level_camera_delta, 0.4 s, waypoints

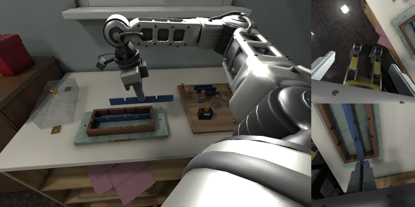R -50 292 361, 19 98 2, -10 0 100, 4. L -299 47 68, 0 100 0, 69 0 72, 110. Base. Head -46 42. Camera 426, 0 67 74, 100 0 0

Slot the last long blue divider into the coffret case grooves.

R430527467499503501496 L500500500500500500500 B500500500 E505499
